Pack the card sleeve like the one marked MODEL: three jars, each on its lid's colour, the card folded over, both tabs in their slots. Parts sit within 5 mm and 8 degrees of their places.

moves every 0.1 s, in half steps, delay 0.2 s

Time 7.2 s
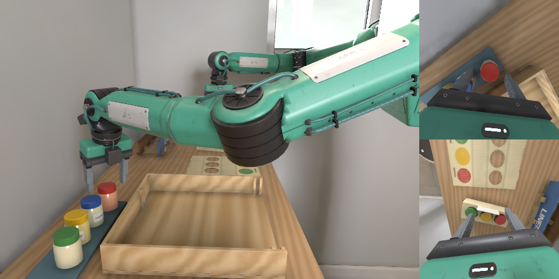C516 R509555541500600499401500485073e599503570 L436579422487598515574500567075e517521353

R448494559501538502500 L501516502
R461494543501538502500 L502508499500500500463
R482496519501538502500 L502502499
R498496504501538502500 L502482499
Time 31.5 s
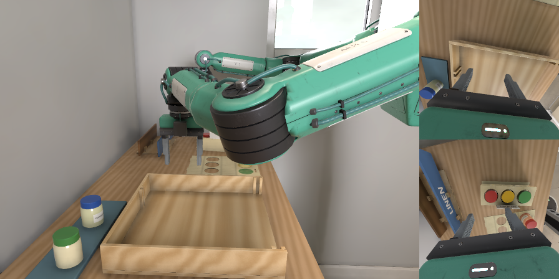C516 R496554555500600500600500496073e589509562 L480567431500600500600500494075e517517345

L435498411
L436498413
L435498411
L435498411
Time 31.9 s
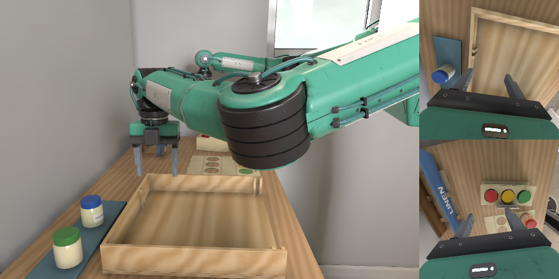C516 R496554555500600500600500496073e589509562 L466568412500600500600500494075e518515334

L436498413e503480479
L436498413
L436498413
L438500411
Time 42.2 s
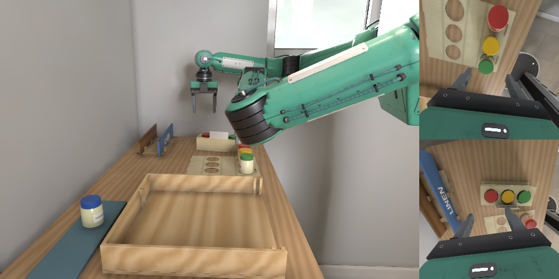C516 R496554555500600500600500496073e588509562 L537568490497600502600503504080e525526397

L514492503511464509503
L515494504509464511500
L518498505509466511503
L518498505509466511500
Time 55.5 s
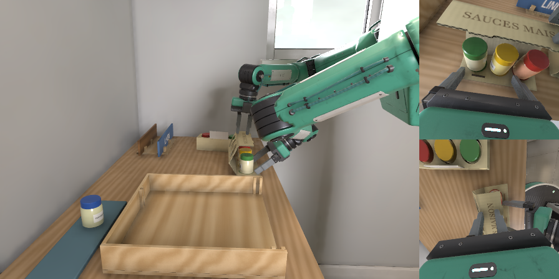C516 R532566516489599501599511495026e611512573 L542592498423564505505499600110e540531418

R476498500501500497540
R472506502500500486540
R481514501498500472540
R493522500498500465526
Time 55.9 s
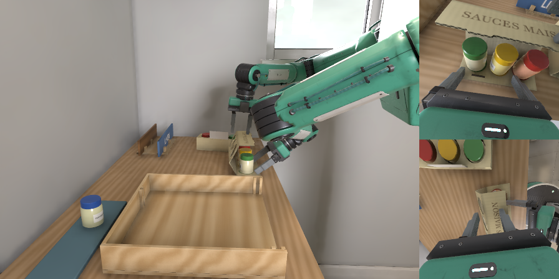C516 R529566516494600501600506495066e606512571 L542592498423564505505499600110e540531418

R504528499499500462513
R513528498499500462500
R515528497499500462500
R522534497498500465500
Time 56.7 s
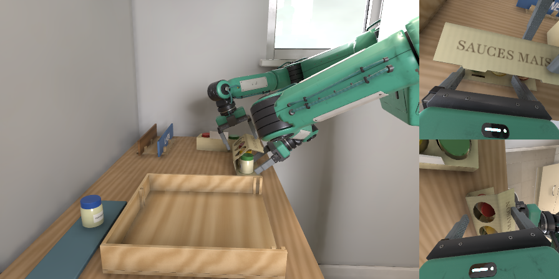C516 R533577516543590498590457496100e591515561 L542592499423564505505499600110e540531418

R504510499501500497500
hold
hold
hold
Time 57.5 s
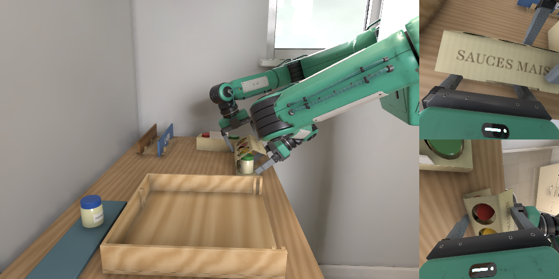C516 R536579516543590498590457496097e592512563 L543592498425566504505499600110e540531417

R508508494503502522497 L599452486499500462500e505508497
R507512496501500531496 L583438476498500465500e497506488
R504516495500498536500 L545436453499500477500e479498473
R499518496501498538495 L509442431e457478461
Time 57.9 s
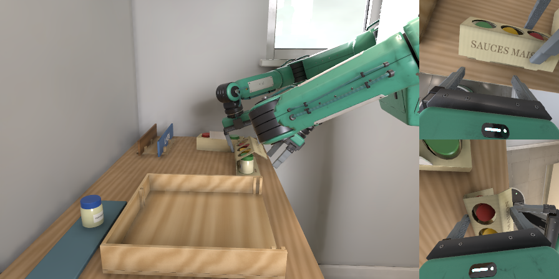C516 R537580516530595499595470494092e596512565 L560584495442581503505500600110e539533416

R495518496503500534500 L488448417501498497500e435442457
R493518497502500528494 L480452410499498496500e427414455
R493518497499500517500 L476460410499498491500e427400448
R494520499500500507492 L474468419498500489500e437404446
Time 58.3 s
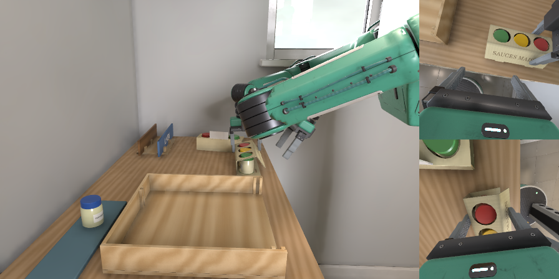C516 R536584515503600500600497494083e607513571 L561571479449586503505499600110e527522407

R496520498 L483482449e462436465
R499520498502500499492 L493494478e487474487
R502514499501500497494 Le497494499
R504512499499500498493 L500498500500498500500
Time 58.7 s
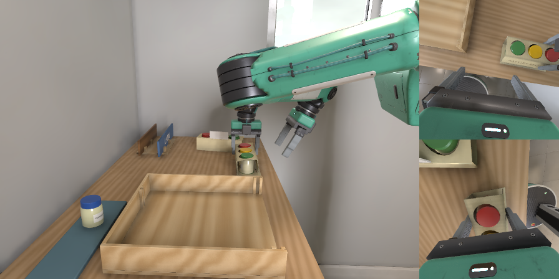C516 R535587515500600500600500494071e608514571 L558567468454589503506500600110e519509399

R504512499
R506514498 L501498497
R506520498501500497500
R506526498
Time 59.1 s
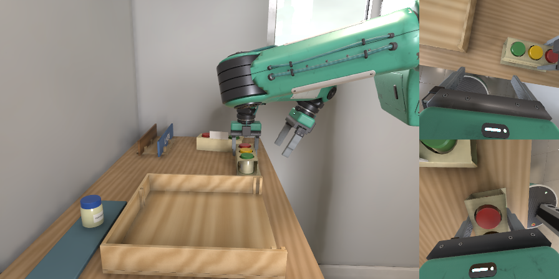C516 R535588515499600500600501494070e608515571 L558567468454589502505500600110e519509400

R506530498
R504534499
hold
hold
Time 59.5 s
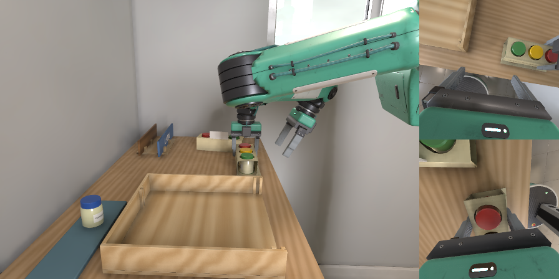C516 R535589515500600500600500494071e608515570 L558567467454589502505500600110e519509400

R504516499
R502506499
R502500499
R502494499
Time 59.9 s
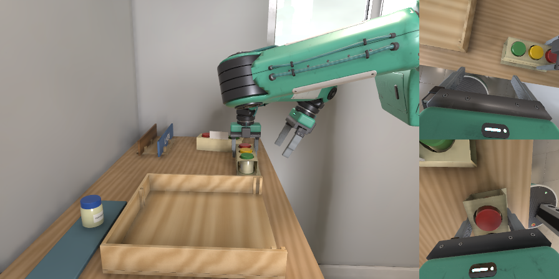C516 R535589515501600500600499494070e607515570 L558567468454589502505500600110e519509399

hold
hold
hold
hold
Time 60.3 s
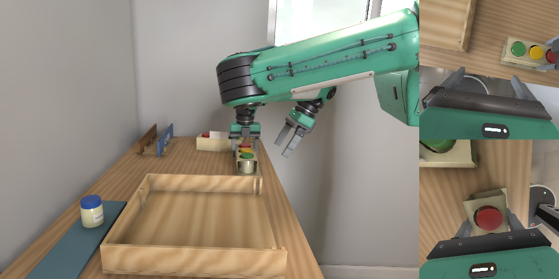C516 R535589516502600500600498494070e607515570 L557567468454589502505500600110e519509400

hold
hold
L501502497
hold
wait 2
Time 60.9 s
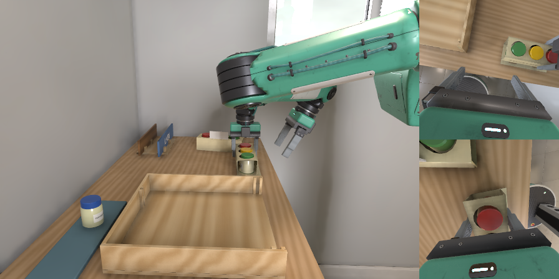C516 R535589516502600500600498494070e607515570 L557568468454589502505500600110e519509399

R503496498
R506498498500500500500
R506500498
R505502497
R503500498500498500500
hold
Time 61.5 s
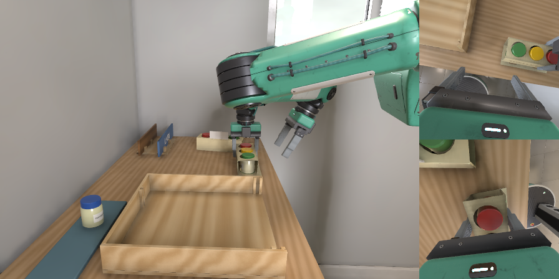C516 R536589516502600500600498494070e607515570 L557568468454589502505500600110e519509399

hold
R501500497500500500490
R501498497
hold
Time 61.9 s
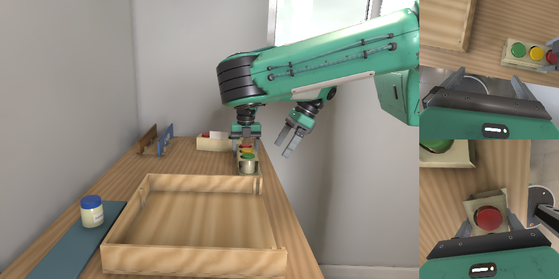C516 R536589516502600500600498495070e607515570 L557568468454589502505500600110e519509399

hold
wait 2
R505498497499500496500
R506498498500500493500
R505500497500500493500
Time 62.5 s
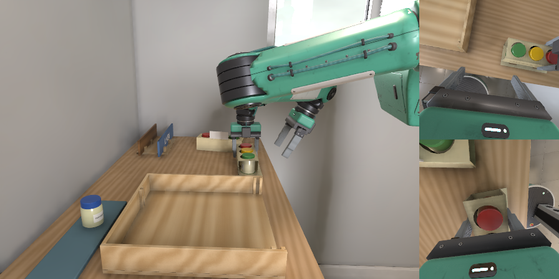C516 R536589516503600500600497495070e607515570 L557568468454589502505500600110e519509399

hold
hold
R505500497500500500510
R505502497502500499503
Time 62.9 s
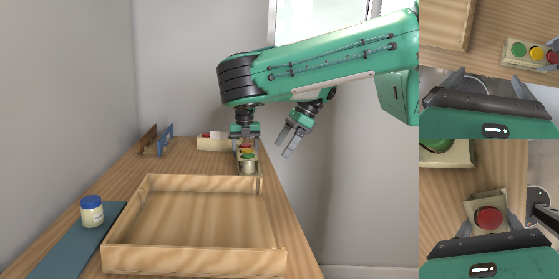C516 R536589516506600500600494494070e606515570 L557568468454589502505500600110e519509399

hold
R499502498500500500500
R500504500
R502504499
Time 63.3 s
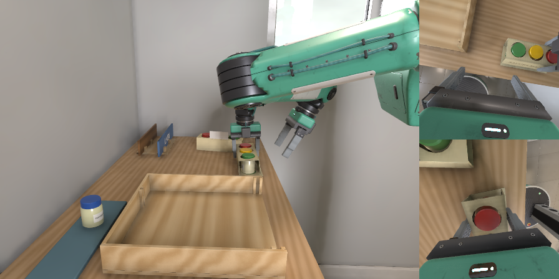C516 R536589515507600500600493495074e606516570 L557568468454589502505500600110e519509399

R502504499
hold
hold
hold
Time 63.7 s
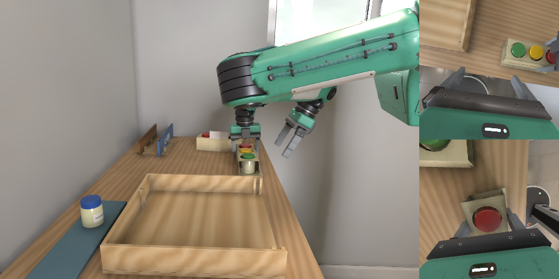C516 R536590515507600500600493495074e606516569 L557568468454589502505500600110e519509399

R502500499501500502496
R502500499501500504500
R502502499501500504500
R503502498501500504500
R503504498501500504500
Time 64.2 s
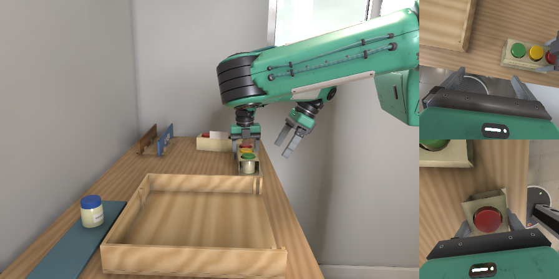C516 R536590515505600500600495495071e607516570 L557568468454589502505500600110e519509399

R503506498501500504500
hold
hold
R503504498501500504500
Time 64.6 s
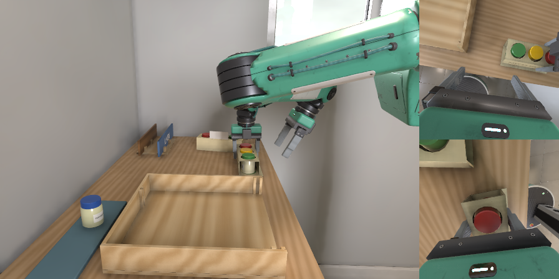C516 R536591515503600500600497494072e608516570 L557568468454589502505500600110e519509399

R505506497501500509500
R506506498501500512500
R506504498501500512500
R506506498
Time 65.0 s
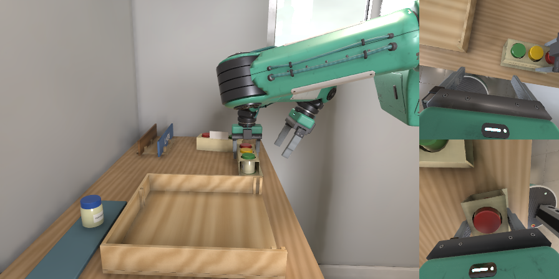C516 R536591515500600501600500494072e609516570 L557568468454589502505500600110e519509399

hold
R502506496499498498500
R502506496498498494500
hold
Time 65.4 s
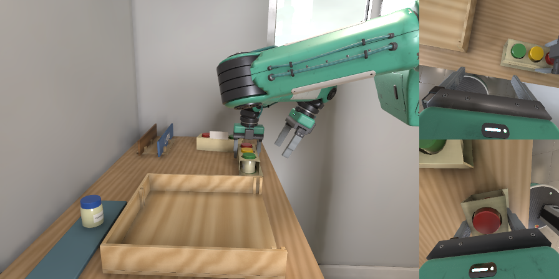C516 R537591516496600501600504494073e610516571 L557568468454589502505500600110e519509399

R502504496502500499500
hold
hold
R503504498499500503490
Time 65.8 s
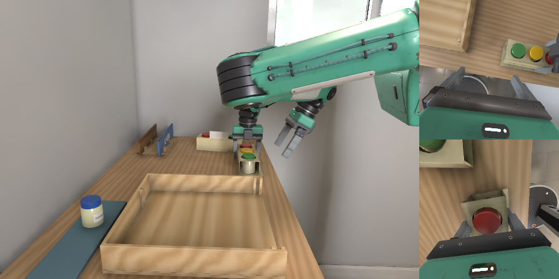C516 R537591516500600500600500494072e609516571 L557568468454589502505500600110e519509399

R503506498500500500490
R503508498500500500500
R505512497
R505516497
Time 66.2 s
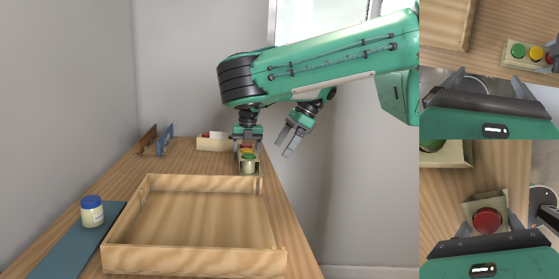C516 R537591516500600500600500494071e609516570 L557568468454589502505500600110e519509399

R505518497
hold
R503516498499500503504
R503508498
R503498498e501494502
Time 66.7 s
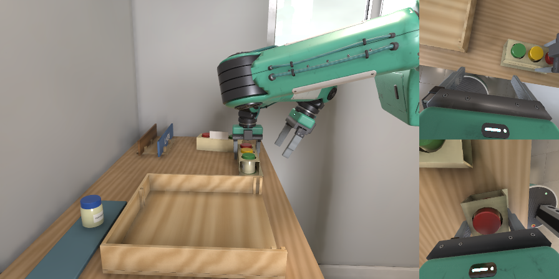C516 R537592516501600500600499494071e609517570 L558568467454589502505500600110e519509399

R503492498 L502498499
R503488498
R502486496
hold
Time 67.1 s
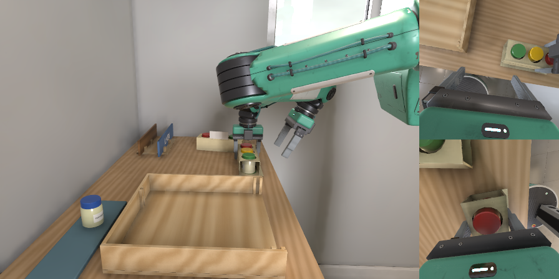C516 R537591516500600500600500494071e609516571 L557568468454589502505500600110e519509400

hold
hold
hold
hold
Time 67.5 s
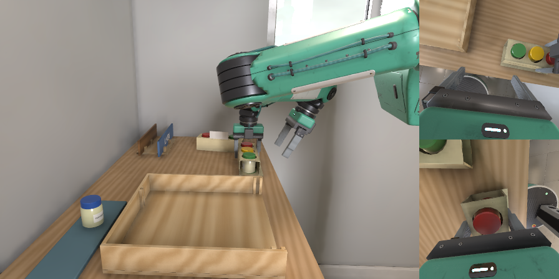C516 R537590516500600501600500494071e609515571 L557568468454589502505500600110e519509399

hold
R502492496
hold
R501494497
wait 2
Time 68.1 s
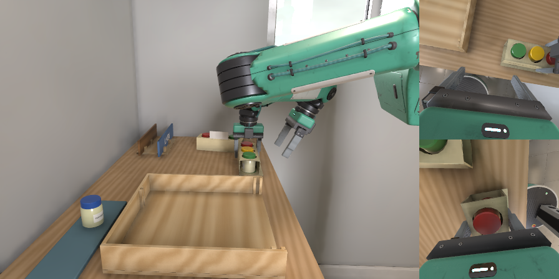C516 R537590515500600501600501494071e609515571 L557568468454589502505500600110e519509399

R502500496
R502504496
R502504499
R502502499501500502516
